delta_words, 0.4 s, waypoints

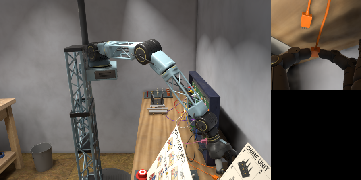R 426 703 905, 38 90 -21, 62 -8 78, 15, tips 0 -22 158, 30 108 170, 0 16 159, -30 102 173. Base. Camera 753, -1 28 96, 100 5 0

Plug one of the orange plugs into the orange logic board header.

R left 12 up 91 near 17 tipaway 0 close 14t500508496i500494504m500489495r500495502 B500500500
